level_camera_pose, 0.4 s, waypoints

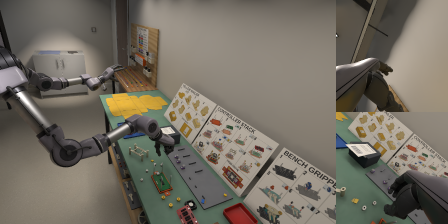R 21 620 797, 0 100 1, 82 -1 57, 27, tips 16 26 125, 22 68 126, 5 67 126, -11 40 66, -27 38 60. L -342 438 1495, 62 23 75, -34 94 0, 96, tips 15 12 123, 26 -105 124, 5 -106 125, -16 -106 122, -40 -102 103. Base. Camera 727, 3 44 90, 100 -7 0
R505655449500600501582499557027t500500500i500500500m500500500r500500500l500500500 L414610624562523575466594500096t500500500i500500500m500500500r500500500l500500500 B500500500

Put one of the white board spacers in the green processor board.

R505672451500600500581500559019t500503500i500496500m500497499r500501500 L414610624562523575465594500096
